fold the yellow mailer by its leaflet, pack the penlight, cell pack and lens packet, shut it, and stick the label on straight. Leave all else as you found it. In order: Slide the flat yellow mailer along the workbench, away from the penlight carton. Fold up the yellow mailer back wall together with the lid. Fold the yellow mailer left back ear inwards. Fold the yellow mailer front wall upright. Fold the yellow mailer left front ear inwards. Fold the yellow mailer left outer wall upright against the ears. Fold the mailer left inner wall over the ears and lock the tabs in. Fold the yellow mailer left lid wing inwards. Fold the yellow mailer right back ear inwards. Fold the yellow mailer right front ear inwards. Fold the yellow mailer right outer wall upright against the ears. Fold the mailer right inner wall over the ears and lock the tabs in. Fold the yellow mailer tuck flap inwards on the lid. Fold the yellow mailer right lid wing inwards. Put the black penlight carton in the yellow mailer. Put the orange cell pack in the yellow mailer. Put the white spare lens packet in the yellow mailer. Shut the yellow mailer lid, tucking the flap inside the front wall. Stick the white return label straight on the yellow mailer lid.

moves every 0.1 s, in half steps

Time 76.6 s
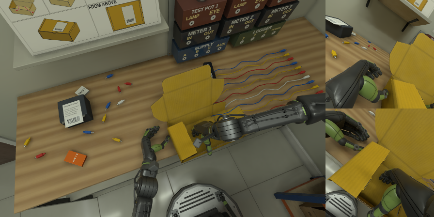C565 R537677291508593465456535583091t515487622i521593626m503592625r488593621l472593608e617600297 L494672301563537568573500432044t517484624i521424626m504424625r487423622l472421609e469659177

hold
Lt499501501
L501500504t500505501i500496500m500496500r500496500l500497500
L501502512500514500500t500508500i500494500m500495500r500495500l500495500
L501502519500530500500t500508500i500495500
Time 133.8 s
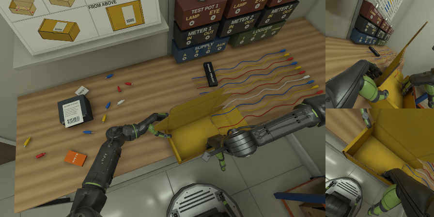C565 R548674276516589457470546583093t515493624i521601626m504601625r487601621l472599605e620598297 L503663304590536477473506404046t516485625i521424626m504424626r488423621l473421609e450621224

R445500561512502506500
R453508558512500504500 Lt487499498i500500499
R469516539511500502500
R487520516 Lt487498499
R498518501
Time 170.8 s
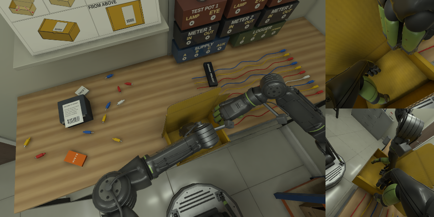C565 R559660309498600504407500463017t515531625i521563626m504563626r488562621l473565610e639636279 L529677294512595471536468412069t514496625i521411625m504411625r488410621l473409609e468615244

R500494500493508497500t500486500i500513500m500514500r500511500l500514500
R504488502484520494500t500474500i500524500m500521500r500524501l499525500 Li501494500
R507486503479526495500t500477500i500523500r500521501l500519500
R508486504477528495500m500514499r500514500l501509499
R508486504477528495500r500507499l501504499
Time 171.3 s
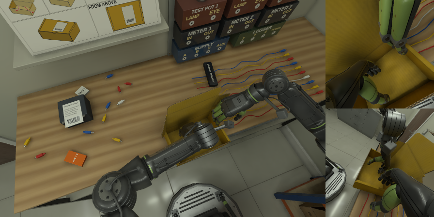C565 R561657310502599487402499483067t515505625i521589626m504586625r488587622l473588610e638635280 L529676294512595471536468412070t514496625i521411625m504411625r488410621l473409609e468615244

R507484503477528495500m500505500
R508486501477528495500r500502500
R510486503477528495500 Li501493500
R510486503477528495500
R508486504477528495500
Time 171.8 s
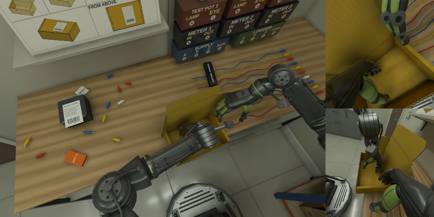C565 R564654310500593464400503509070t515504625i521589626m504589625r487590622l473590609e639634280 L529676294512595471536468412070t514496625i521411626m504410625r488410621l473409609e468615244

R508488504477528495500
R510488503477528495500 Lm500501500
R508488501477528495500
R508488501477528495500 Li501493499
R510488503477526495500
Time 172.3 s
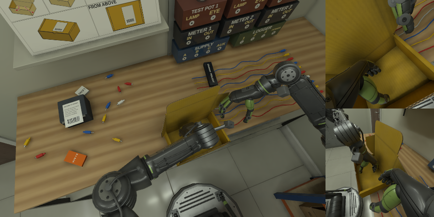C565 R566650310492583445407514534070t515504625i521589626m504589625r487590622l473590609e641633280 L529676294512595471536468412069t514496625i521411626m504411625r488410621l473409609e468615244

R510486503477526495500
R508486501478528493500 Li502493499
R510488500478528493500
R510488500477528495500 Li502492499
R510488500477528495500e517492496
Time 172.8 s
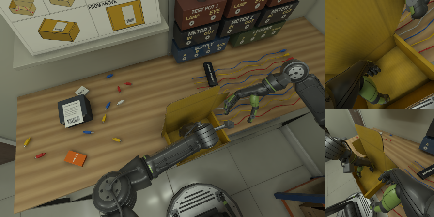C565 R569647310480570431420528552070t515504625i521589626m504589625r487590622l473590609e644632278 L528677294512595471536468412069t514496625i521411625m504411625r488410621l473409609e468615244

R510488500477528495500 Li501492500
R510488500477528495500 Lm499499501
R510488500477526495500
R510488500477526495500
R510488500477528495500 Lm500499500
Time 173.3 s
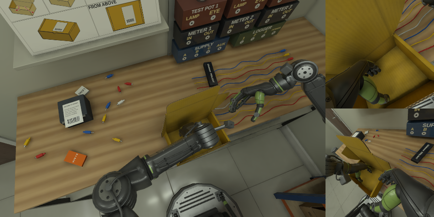C565 R571643311466556425435544562070t515504625i521589626m504589625r488590622l473590609e649631277 L529676294512595471536468412069t514496625i521411625m504411626r488410621l473409609e468615244

R512488499477528495500
R512488499477528495500
R510488500477528495500
R509488499477526495500
R509488499475526493500
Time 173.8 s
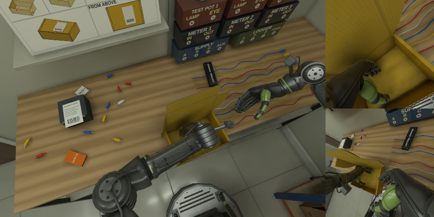C565 R574639311446539425457563564070t515504625i521589626m504589625r487590622l473590609e654630274 L529676294512595471536468412070t514496625i521411625m504411625r488410621l473409609e468615244

R506488501475526493500
R502490503474524491500
R496492505473522490500
R491492509471520491500 Lm500498500
R488492511471518491500
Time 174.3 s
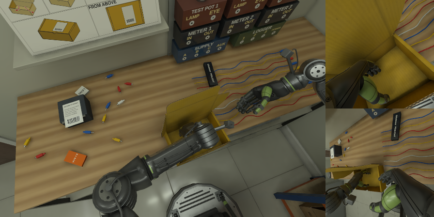C565 R573637313433525430476582552070t515504625i521589626m504589625r487590622l473590609e655628274 L529676294512595471536468412070t514496625i521411625m504411625r488410621l473409609e468615244

R488494511470518489500
R486496512469518488500
R485496510469516488500
R485494510470516489500
R485494510470516489500
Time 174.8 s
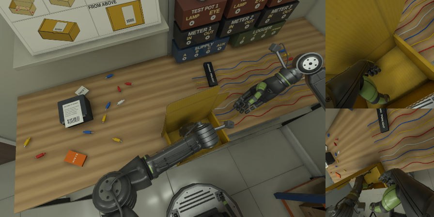C565 R569635317424513436493596528070t515504625i521589626m504589625r488590622l473590609e649627279 L529676294512595471536468412070t514496625i521411625m504411625r488410621l473409609e468615244

R487494509470516489500
R486494512470518489500
R486494512469518488500
R485494510469516488500 Li501492500
R485494510470516489500
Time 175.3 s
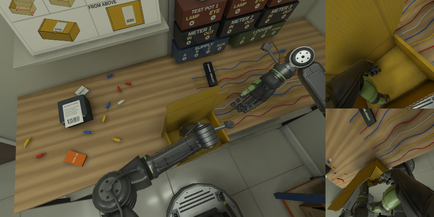C565 R565634321416504447506600499070t515504625i521589626m504589625r488590622l473590609e644625283 L529676294512595471536468412070t514496625i521411626m504410625r488410621l473409609e468615244

R485494510470518489500 Lm500499500
R487492509470518489500 Li501491499
R487494509470516489500
R486494512470516489500 Lm500501500
R485492510470518489500
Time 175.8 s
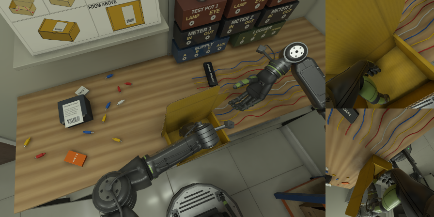C565 R562632325408500461514594468070t515504625i521589626m504589625r488590622l473590609e639624286 L529676294512595471536468412070t514496625i521411626m504410625r488410621l473409609e468615244

R487492509470518489500
R485492510469516490500
R476494505471514491500
R463494497476514490500 Li502491498
R448494485485510493500
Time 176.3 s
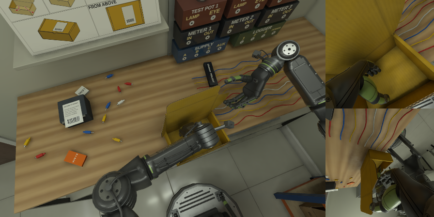C565 R554631326403500474515581443070t515504625i521589626m504589625r488590622l473590609e633623288 L529676294512595471536468412070t514496625i521411625m504411625r488410621l473409609e468615244

R435496475
R429500469
R429500469
R451498479510500503500e488504501
R481496491525500507500
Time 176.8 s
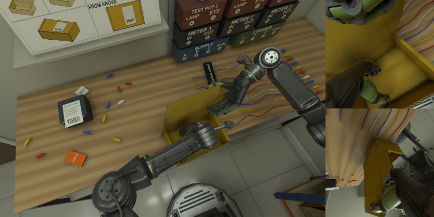C565 R538631320403500475514583446070t515505625i521589626m504589625r488590622l473590609e627626288 L528677294512595471536468412070t514496625i521411625m504411625r488410621l473409609e468615244

R500494497533502509500 Li501491500
R504494499536502509500
R505496497536502509500
R503498493535504507500
R503500490533506506500
